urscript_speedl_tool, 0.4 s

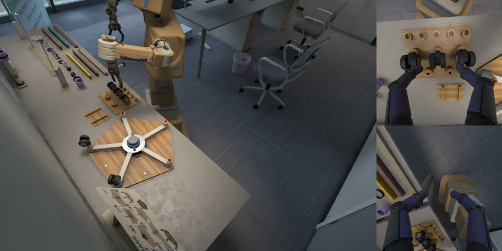R -500 878 1585, 0 100 0, 95 0 32, 46, tips 0 -31 146, 0 31 147. L -403 929 1120, 3 100 3, 68 0 -73, 68, tips 0 43 146, 0 -42 146. Base. Camera 1067, 7 76 64, 100 -9 0

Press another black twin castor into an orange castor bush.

speedl(in_tool([0.000, 0.000, 0.000, 0.00, 0.00, 0.00]), a=5) # right
rq_move(163) # right
set_thumb([0.000, 0.000, 0.000]) # right
set_index([0.000, 0.000, 0.000]) # right
speedl(in_tool([0.014, -0.011, 0.045, -0.02, 0.00, -0.03]), a=5) # left
rq_move(117) # left
set_thumb([0.000, 0.000, 0.000]) # left
set_index([0.000, 0.000, 0.000]) # left
set_base([0.000, 0.000, 0.000])
